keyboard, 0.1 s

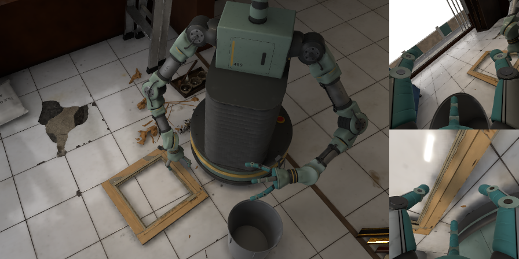R -109 1627 977, 12 99 10, 78 -15 61, 106, tips 0 -61 147, 53 30 147, -53 30 147. L 219 1264 663, -99 7 -9, -9 5 99, 142, tips 0 82 147, 71 -41 147, -71 -41 147. Camera 1713, -1 81 59, 100 1 0

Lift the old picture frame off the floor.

R> d1 f10 k2 j2
